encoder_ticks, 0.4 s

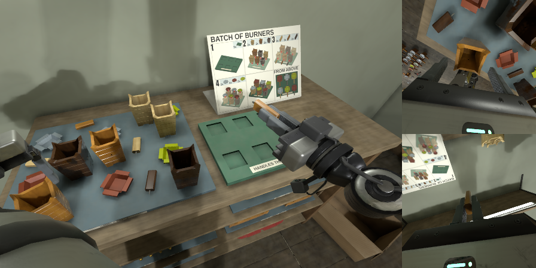R joints 79 41 -104 121 -43 -30 -62, 451 45 1094, 55 83 0, -83 55 0, 13. L joints 92 139 -95 137 -87 91 -114, 116 438 990, -5 -11 -99, 93 -38 0, 94. Torso joints 463. Base. Head 26 45. Camera 113 36 1338, 63 32 -71, 45 -90 0
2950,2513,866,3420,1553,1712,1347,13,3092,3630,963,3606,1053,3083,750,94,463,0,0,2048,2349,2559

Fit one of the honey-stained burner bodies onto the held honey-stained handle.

2950,2513,866,3421,1554,1712,1347,0,3094,3615,827,3587,956,2992,743,94,462,0,0,2048,2349,2559
